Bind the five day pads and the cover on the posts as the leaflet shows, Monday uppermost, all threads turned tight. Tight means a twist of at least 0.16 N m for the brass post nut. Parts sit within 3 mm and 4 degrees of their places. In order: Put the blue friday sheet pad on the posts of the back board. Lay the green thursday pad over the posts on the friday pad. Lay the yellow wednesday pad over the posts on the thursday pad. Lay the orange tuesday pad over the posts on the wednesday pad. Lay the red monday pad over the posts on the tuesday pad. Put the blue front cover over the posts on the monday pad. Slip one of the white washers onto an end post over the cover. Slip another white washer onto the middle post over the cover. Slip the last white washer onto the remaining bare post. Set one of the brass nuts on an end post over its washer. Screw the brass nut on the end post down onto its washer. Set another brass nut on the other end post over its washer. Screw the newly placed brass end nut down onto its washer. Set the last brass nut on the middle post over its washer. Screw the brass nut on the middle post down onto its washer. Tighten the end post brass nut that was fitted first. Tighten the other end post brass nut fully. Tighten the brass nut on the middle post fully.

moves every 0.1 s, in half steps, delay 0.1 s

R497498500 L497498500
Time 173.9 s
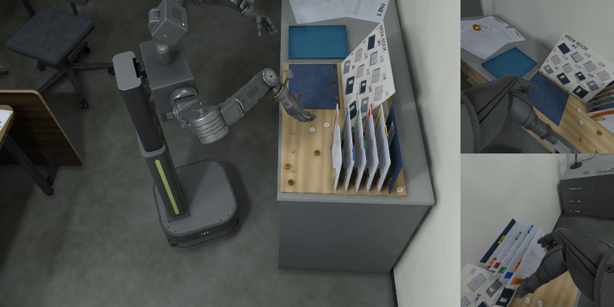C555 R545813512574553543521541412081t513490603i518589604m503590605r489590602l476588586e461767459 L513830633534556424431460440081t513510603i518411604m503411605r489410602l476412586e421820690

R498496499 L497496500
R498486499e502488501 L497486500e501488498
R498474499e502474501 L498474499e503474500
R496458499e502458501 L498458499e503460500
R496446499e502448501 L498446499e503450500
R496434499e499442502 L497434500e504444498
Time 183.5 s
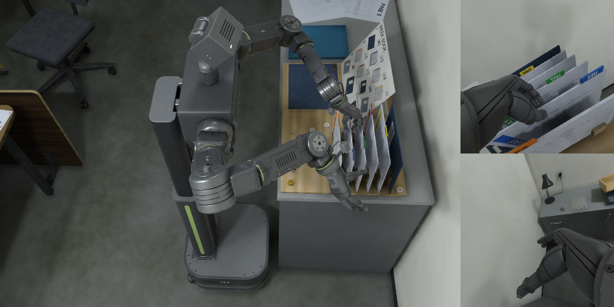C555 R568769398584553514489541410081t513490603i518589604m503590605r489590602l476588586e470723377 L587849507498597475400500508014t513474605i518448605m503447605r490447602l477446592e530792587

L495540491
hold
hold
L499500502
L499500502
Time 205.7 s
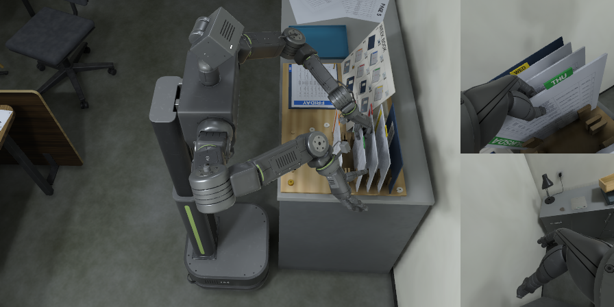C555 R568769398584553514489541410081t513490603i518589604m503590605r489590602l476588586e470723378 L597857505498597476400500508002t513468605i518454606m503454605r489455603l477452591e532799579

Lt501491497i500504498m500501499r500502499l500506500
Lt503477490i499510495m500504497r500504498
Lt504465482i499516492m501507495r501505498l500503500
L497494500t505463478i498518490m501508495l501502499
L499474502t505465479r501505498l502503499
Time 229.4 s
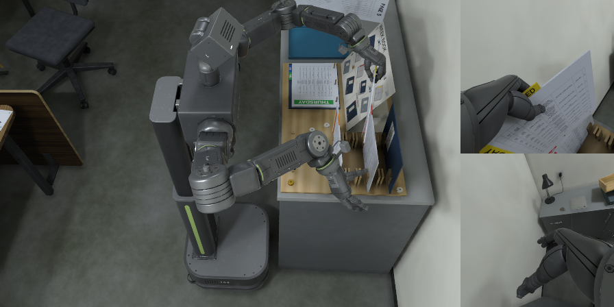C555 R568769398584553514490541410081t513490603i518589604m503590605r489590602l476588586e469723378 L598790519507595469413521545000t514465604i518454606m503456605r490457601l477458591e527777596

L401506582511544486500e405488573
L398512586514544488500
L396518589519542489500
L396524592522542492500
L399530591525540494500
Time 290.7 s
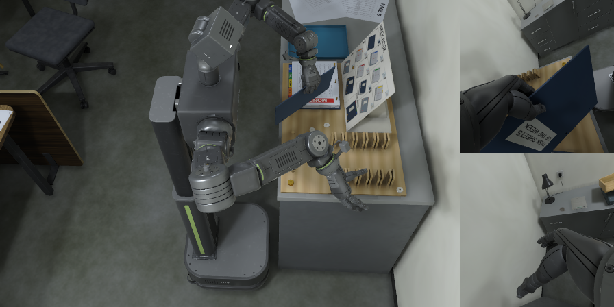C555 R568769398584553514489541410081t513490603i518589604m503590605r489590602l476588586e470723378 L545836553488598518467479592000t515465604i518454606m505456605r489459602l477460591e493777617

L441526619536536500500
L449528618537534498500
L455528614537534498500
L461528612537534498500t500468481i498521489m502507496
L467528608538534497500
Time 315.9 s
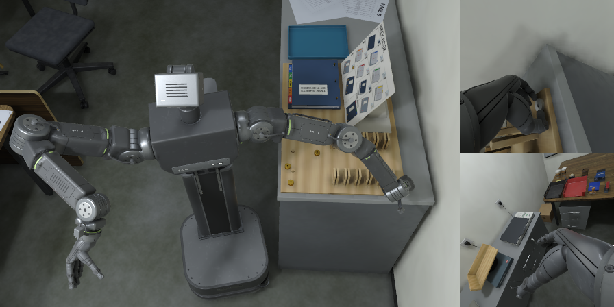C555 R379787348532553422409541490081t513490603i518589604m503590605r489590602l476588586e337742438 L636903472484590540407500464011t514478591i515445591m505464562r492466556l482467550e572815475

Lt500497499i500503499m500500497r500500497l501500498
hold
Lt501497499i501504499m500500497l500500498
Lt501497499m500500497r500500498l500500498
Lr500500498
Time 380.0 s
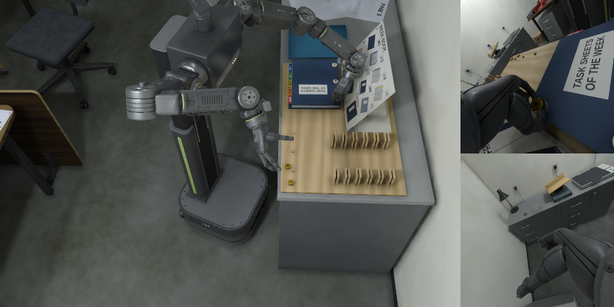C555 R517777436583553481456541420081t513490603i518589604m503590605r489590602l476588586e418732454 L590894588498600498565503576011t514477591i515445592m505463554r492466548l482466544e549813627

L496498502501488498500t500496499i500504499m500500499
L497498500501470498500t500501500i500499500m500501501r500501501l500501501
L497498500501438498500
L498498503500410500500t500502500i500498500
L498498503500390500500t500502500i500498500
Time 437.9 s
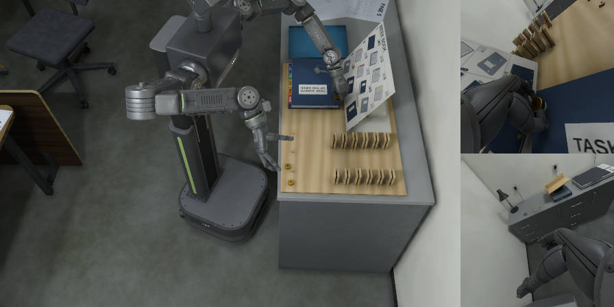C555 R517777436583553481456541420081t513490603i518589604m503590605r489590602l476588586e419732455 L590895588501600499464501593010t515477590i514444591m506463561r492467554l482467549e540805651

L497498498498546499500t501482492i504518491m500500497l501500498
L497498498498546499500r500500498
L497498498500546500500i504518490m500500497r500500498l500500498
L497500498500546500500r500500498l500500498
L496500499500546500500
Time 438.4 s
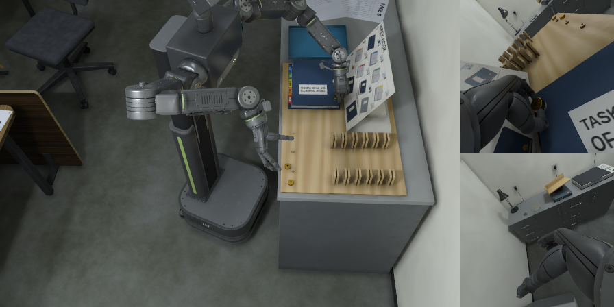C555 R517777436583553481456541420081t513490603i518589604m503590605r489590602l476588586e419732455 L590895588500600498496502600010t515477591i514444592m506463556r492467551l483467546e541810648

L496500499500546500500t501482491m500500498r500500498l500499498
L496500499500546500500
L496498499500546500500
L496498499500546500500m500499498r500499499l500499499
L496498499500546500500
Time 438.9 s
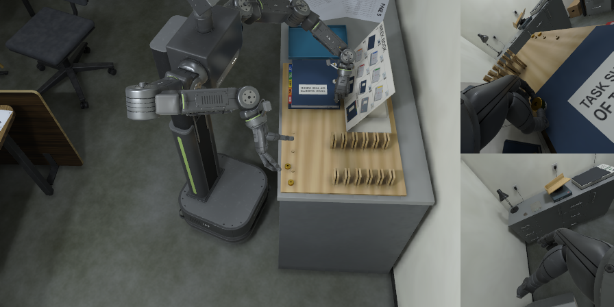C555 R517777436583553481456541420081t513490603i518589604m503590605r489590602l476588586e418732455 L590895588499600498528502596010t516477591i514444592m506463554r492467549l482466544e544813641

L496498499501546498500
L496500499501546498500
L496500499501546498500r499499499l500499499
L494498501500542500500
L494498501500528500500
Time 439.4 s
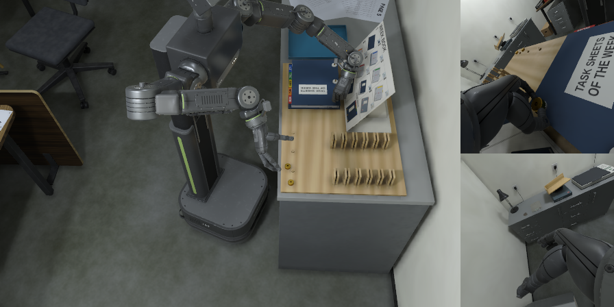C555 R517777436583553481456541420081t513490603i518589604m503590605r489590602l476588586e418732455 L590895588499600498557503582011t517477591i514445592m506462553r492465548l482465543e547814631

hold
L494498501503506500500t498482491r500499499
hold
hold
L497498500500500500500
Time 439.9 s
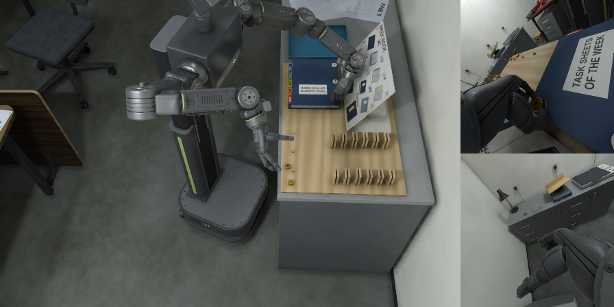C555 R517777436583553481456541420081t513490603i518589604m503590605r489590602l476588586e418732455 L590895588499600498565503576011t517477591i514445592m506462553r491464547l482465542e548814627

hold
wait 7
L497498500500500500500t497489495i502512494
Lt499498499i500502499
Lt500501500i500499500
Lt500502500i500498500
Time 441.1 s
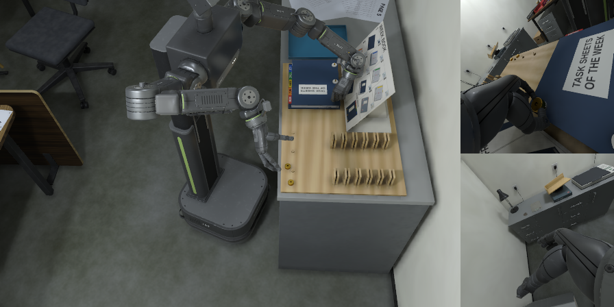C555 R517777436583553481456541420081t513490603i518589604m503590605r489590602l476588586e418732455 L590895588498600497565503576011t517477591i514445592m506462553r491464547l482465542e548815627

Lt500502500i500498500
Lt500503501i500498500
Lt500502500
Lt499501500i499498500m500500501r500501501l500501501
Lt498500499m500501505r500502503
Lr500501505l500502504
Lt498500500m500500505
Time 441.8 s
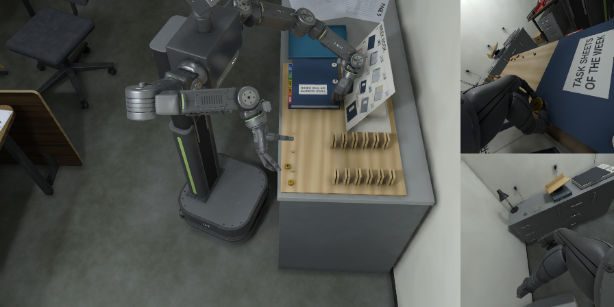C555 R517777436583553481456541420081t513490603i518589604m503590605r489590602l476588586e418732455 L590895588498600498565503576016t516481591i514441592m506463554r491465548l481465543e548815627

Lt499500500m500500505r500500502l501501505
Lt499500500r500499503
Lm500500503l501500503
Lr500500502
Lr500500501l500500501
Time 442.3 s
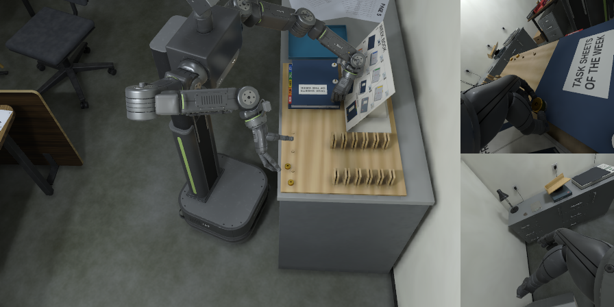C555 R517777436583553481456541420081t513490603i518589604m503590605r489590602l476588586e418732455 L590895588498600498565503576016t514481591i514440592m506463561r492465553l482467549e548815627

hold
L496498502501500498500r500501501
hold
hold
hold
hold
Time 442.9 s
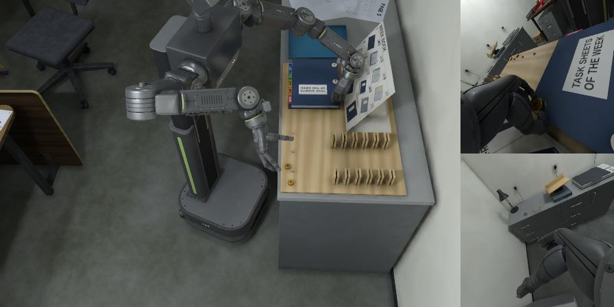C555 R517777436583553481456541420081t513490603i518589604m503590605r489590602l476588586e418732455 L589895588499600498565502576016t514481591i514440592m506463562r492466555l482467550e548814627

L497500500500484500500t500499500i500501500
L497500500500462500500
L498502503500426500500
L499500504500392500500
L498498506500368500500
L498496503498366499500
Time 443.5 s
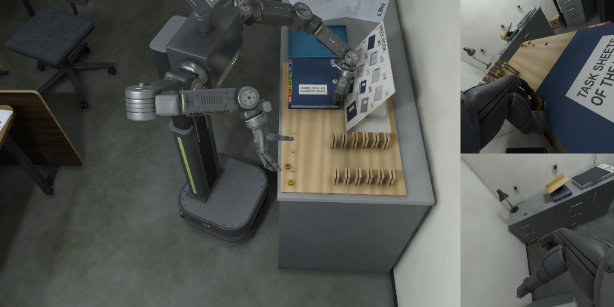C555 R517777436583553481456541420081t513490603i518589604m503590605r489590602l476588586e418732455 L590896588499600499535501594015t514480591i514441592m506463562r492466555l482467550e545813638

L496494502496402499500
L497494498496446499500i500501499
hold
L498498499498494499500
hold
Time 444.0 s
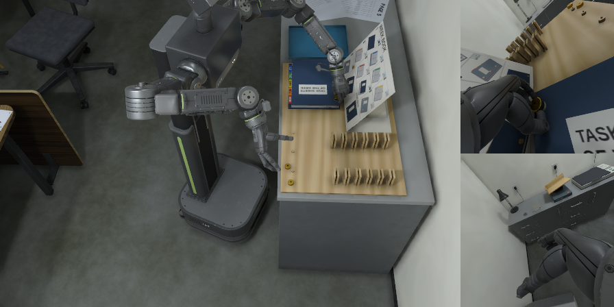C555 R517777436583553481456541420081t513490603i518589604m503590605r489590602l476588586e419732455 L590895588500600499474501597015t514480591i514442591m506463562r492466555l482467550e540808650

hold
hold
Lt500495500i500505501
hold
Li500499500
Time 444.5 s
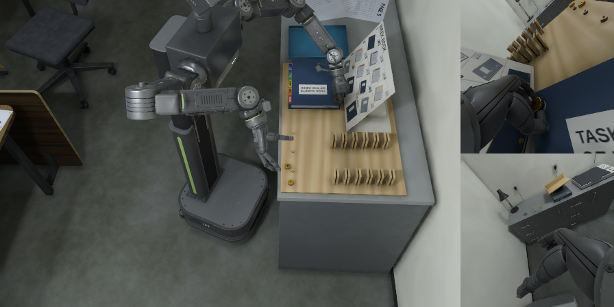C555 R517777436583553481456541420081t513490603i518589604m503590605r489590602l476588586e419732455 L590895588501600498473502596014t514479591i514442592m506463562r492466555l482467550e539808651

Lt500499499i501504498
Lt501492496i502511495m500500498r500500498l500500498
Lt501485493i503517491m500500497
Lt502483492i504518490r500500497l501500498
Lt502482491i504518490m500500497l501499498
Lr500500498
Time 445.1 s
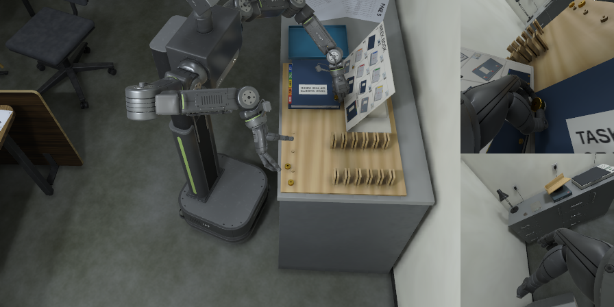C555 R517777436583553481456541420081t513490603i518589604m503590605r489590602l476588586e419732455 L590895588501600498473502596010t514477590i514444592m506463559r492466552l482467547e539808651

Lm500500497r500500498l500500498
L497498500500504500500r500500498l500500498
L497498500500512500500
L497498500500520500500m500500498r500500498l500500498
L497498500500524500500
L497498500500526500500
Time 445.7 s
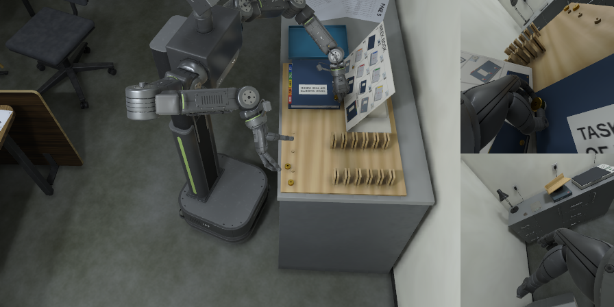C555 R517777436583553481456541420081t513490603i518589604m503590605r489590602l476588586e419732455 L590895588501600498480502598010t515476591i514444592m506463555r492466549l482466544e540809650

L496498499500526500500m500499498r500499499l500499499
L496498499498526499500
L496498499498526499500
L496498499498522499500
L496498499500514500500r500499499l500499499
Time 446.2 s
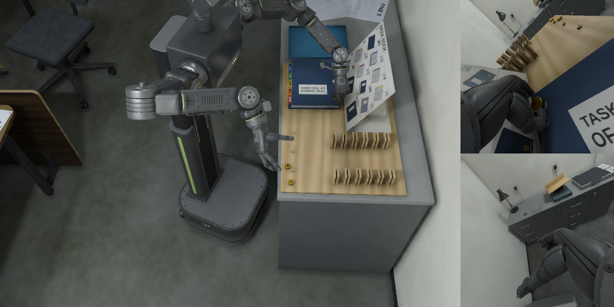C555 R517777436583553481456541420081t513490603i518589604m503590605r489590602l476588586e418732455 L590895588500600498498502600011t516476591i514444592m506462553r492466548l482466543e540811647

L496498499500508500500
hold
hold
hold
L496498499500510500500
L496498499500518500500
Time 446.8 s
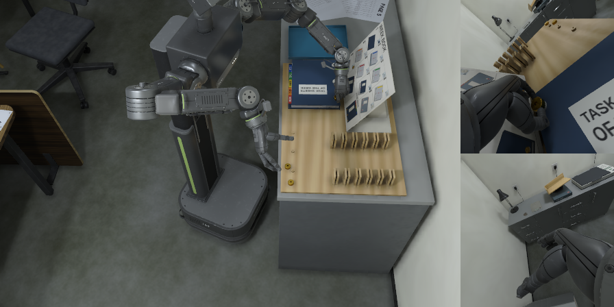C555 R517777436583553481456541420081t513490603i518589604m503590605r489590602l476588586e418732455 L590895588500600498503502600011t517476591i514444592m506462553r492465547l481465542e541811646

hold
L496498499500510500500
Lt498483491i504519489r499499500
hold
hold
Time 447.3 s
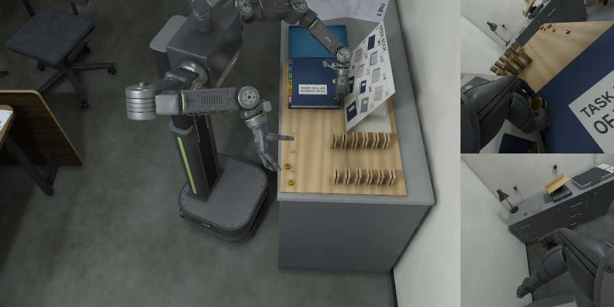C555 R517777436583553481456541420081t513490603i518589604m503590605r489590602l476588586e418732455 L590895588500600498510502599011t517476591i514444592m506462553r492465547l481465542e542812645

L496498499500510500500
L496498499500518500500
L496498499500518500500
hold
hold
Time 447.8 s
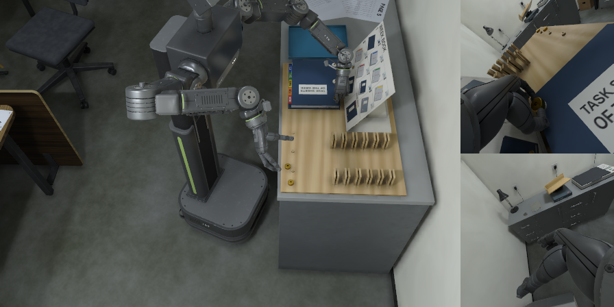C555 R517777436583553481456541420081t513490603i518589604m503590605r489590602l476588586e418732455 L590895588500600498517502599011t516477591i514444592m506462553r491464547l481465542e542812643

hold
hold
Lt499491496i502510495
Lt500501500i500501500
Li500499500
Lt500502500i500498500
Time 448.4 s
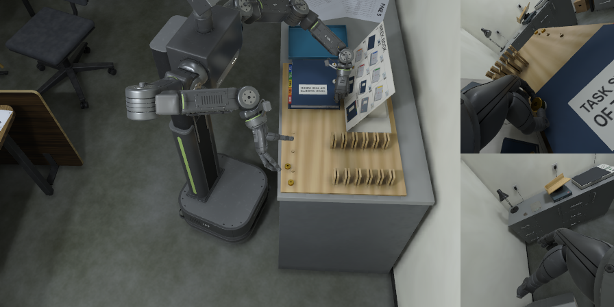C555 R517777436583553481456541420081t513490603i518589604m503590605r489590602l476588586e418732455 L590895588500600498519502598012t516477591i514444592m506462553r491464547l481465542e543812642

Lt500502500i500498500
Lt500503501i500498500
Lt500502500
Lt499501500m500501503r500502502l500501503
Lm500500505r501502503
Lt499500499i500500499m500500505r500501505l501502505
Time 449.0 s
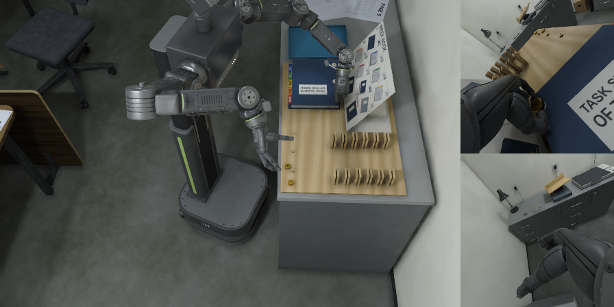C555 R517777436583553481456541420081t513490603i518589604m503590605r489590602l476588586e419732455 L589895588500600498519502598016t516481591i514441592m506462553r491464548l481465543e543812642

Lt499500499m500500505r500501504l500501502
Lt499500500m499501504l501502503
Lm499501504r500500502l501501502
Lr500500502
L497496500t499503500i499497500m500500501l500500501
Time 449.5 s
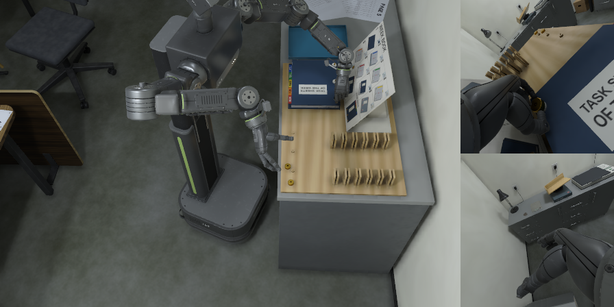C555 R517777436583553481456541420081t513490603i518589604m503590605r489590602l476588586e419732455 L590895588500600498519502598016t514481591i514441591m505464561r491466553l482468548e543812642

L497480500i499496500r500500502l500500501
L496462499
L487448485500502500500
L473446466500506500500
L452460438500510500500
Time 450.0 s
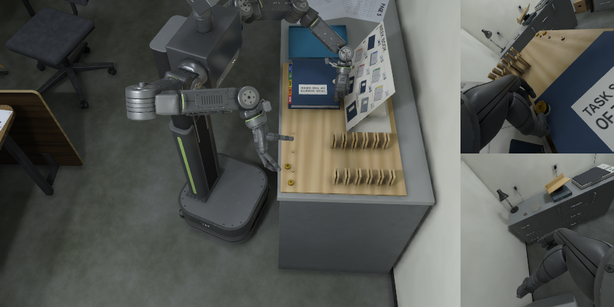C555 R517777436583553481456541420081t513490603i518589604m503590605r489590602l476588586e419732455 L589890587500600498519502598021t513484591i514437591m505464562r492466556l482468550e543810645

L432480415500512500500
L422496399500514500500
L419502392500514500500
L418504391500516500500
L418504391500516500500
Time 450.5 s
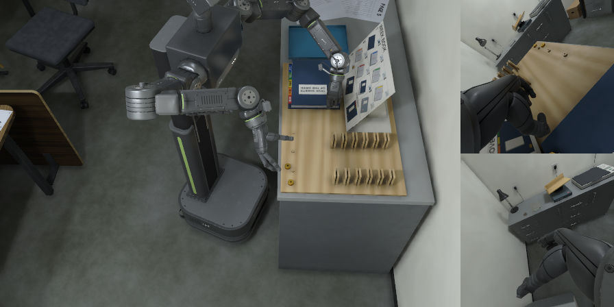C555 R517777436583553481456541420081t513490603i518589604m503590605r489590602l476588586e419732455 L577886571500600499528501596021t513484591i513437591m505464562r492466556l482468550e544808643

L416504392500516500500
L418504394500514500500
L418504394500514500500
L416504392500514500500e518516421
L416504392500516500500
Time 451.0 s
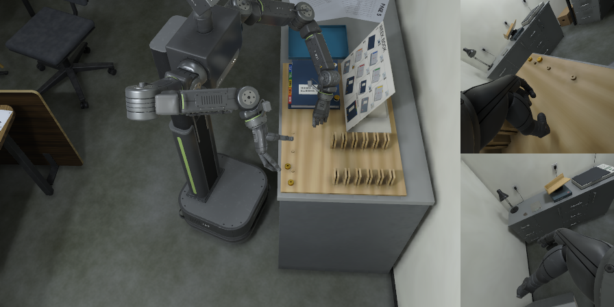C555 R517777436583553481456541420081t513490603i518589604m503590605r489590602l476588586e419732455 L560887548500600500538500593021t513484591i513437591m505464562r492466556l482468550e548812631

L418504394498516499500
L418504394498516499500
L418504394500514500500
L418504394500514500500
L418504394500514500500
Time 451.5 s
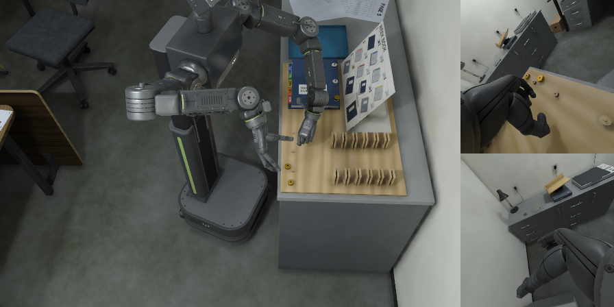C555 R517777436583553481456541420081t513490603i518589604m503590605r489590602l476588586e418732455 L544889525500600500548500588021t513484591i513437591m505464562r492466556l482468550e550816612

L423510400500514500500
L430516411500514500500
L451532439
L473542469
L489536491
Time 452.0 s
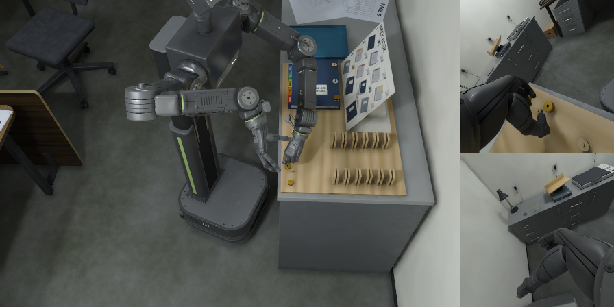C555 R517777435583553481456541421081t513490603i518589604m503590605r489590602l476588586e418732455 L529892505500600501556499583021t513484591i513437591m505464562r492466556l482468550e545821592

hold
hold
hold
hold
L500510503
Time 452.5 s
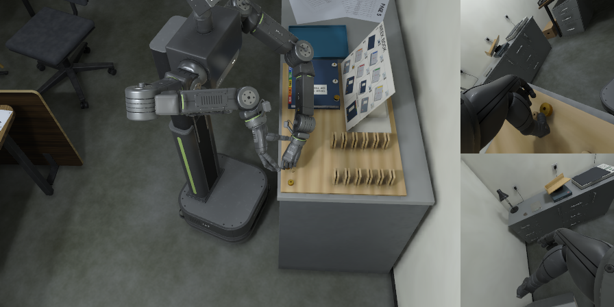C555 R517777436583553481456541420081t513490603i518589604m503590605r489590602l476588586e419732455 L528896503500600501557500582021t513484591i513437591m505464562r492466556l482468550e543824589

L501520506
L501526506
L499526504
L499524502
L499522504
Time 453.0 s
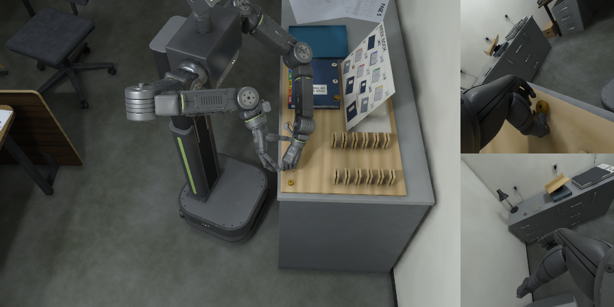C555 R517777436583553481456541420081t513490603i518589604m503590605r489590602l476588586e418732455 L528900504500600500557500582021t513484591i513437591m505464562r492466556l482468550e541826589

L499514504
L500506503498500499500
hold
hold
hold
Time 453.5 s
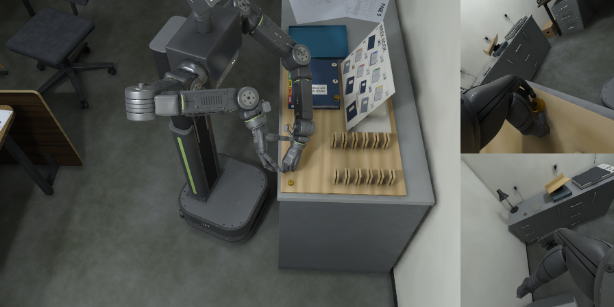C555 R517777436583553481456541420081t513490603i518589604m503590605r489590602l476588586e418732455 L528903504500600500557500582021t513484591i513437591m505464562r492466556l482468550e540827588

hold
hold
L499498504
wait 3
Lt500497500i500503500
Lt501495500i501505500
hold
Li501505500
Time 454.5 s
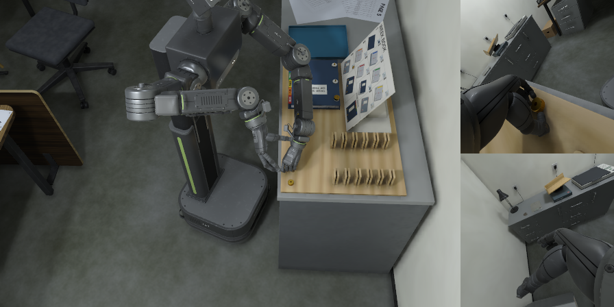C555 R517777436583553481456541420081t513490603i518589604m503590605r489590602l476588586e418732455 L528903504500600500557500582017t514481591i514439591m505464562r492466556l482468550e540827588

Li500505500
Lt500499500i500505500
Lt500501500i500501500
Lt500499499i501502499r500500499
Lt500496498i501504498m500500498r500500498l500499498
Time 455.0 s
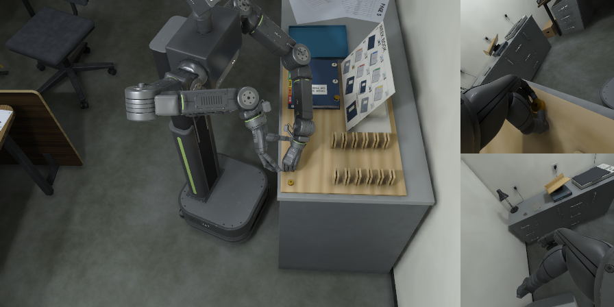C555 R517777436583553481456541420081t513490603i518589604m503590605r489590602l476588586e418732455 L528903504500600500557500582013t514479591i514445592m505464562r492466556l482468550e540827588

Lt500494498i501506498m500500497r500500497l501500498
Ll501500498
Lt501493498i501507497m500500497r500500498l501499498
Lr500500498l501500498
Lm500500497r500500498l500500498
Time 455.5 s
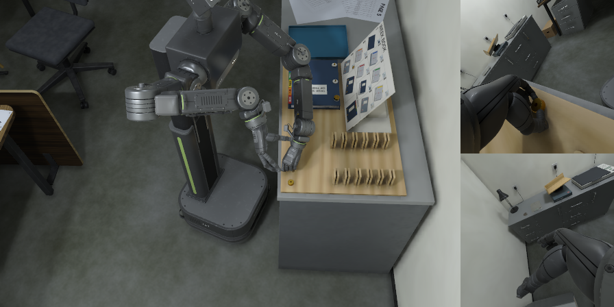C555 R517777436583553481456541420081t513490603i518589604m503590605r489590602l476588586e418732455 L528903504500600500557500582011t514478590i515445591m505464559r492466553l483467547e540827588

Lr500500498l500500498
hold
Lm500500498r500500498l500499498
L500494503
L500482503
L500464503m500499498r500499499l500499499
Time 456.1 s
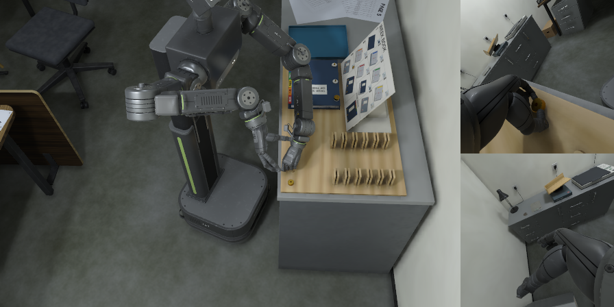C555 R517777436583553481456541420081t513490603i518589604m503590605r489590602l476588586e418732455 L528903504500600500557500582011t515478591i515445591m505464555r492467549l482466544e540827588

L499446504e525468510
L507436521500496503500
L522434547500492503500
L537440579500486503500r500499499
L547448602499482504500
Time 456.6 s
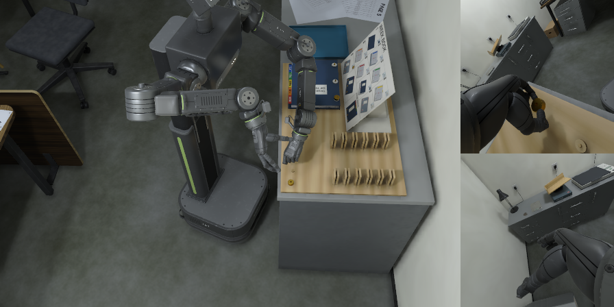C555 R517777435583553481456542421081t513490603i518589604m503590605r489590602l476588586e419732455 L530892508500600500554500584011t515478591i515445591m505463553r492466548l482465543e546821593

L552456616499478504500
L553460622499474504500
L551462623500472503500
L551464623500470503500
L550468625502470501500e487454624
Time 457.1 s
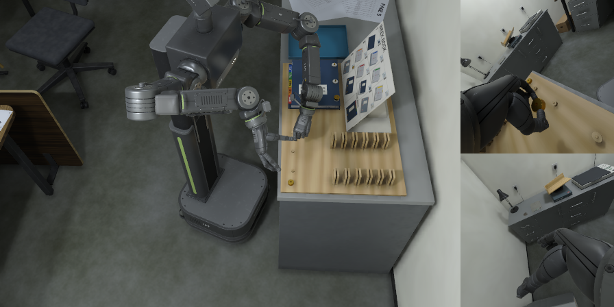C555 R517777436583553481456541420081t513490603i518589604m503590605r489590602l476588586e418732454 L541883531498600499539502592011t515478591i515445591m505463553r492465547l482465543e550814619

L549470626500470500500e480450621
L549470626500468500500
L546474627498466499500
L545476628498464499500
L545478628498462496500
